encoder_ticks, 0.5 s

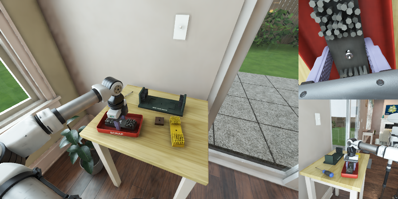R joints -59 96 84 113 82 92 63, 691 18 19, 1 -1 -100, 89 -46 1, 51. Torso joints 499. Base. Head -14 38. Camera 253 -21 503, 76 -19 -62, -25 -97 0
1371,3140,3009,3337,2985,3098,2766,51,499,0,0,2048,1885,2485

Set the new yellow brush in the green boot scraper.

1371,3139,3011,3338,2986,3097,2765,70,499,0,0,2048,1887,2486
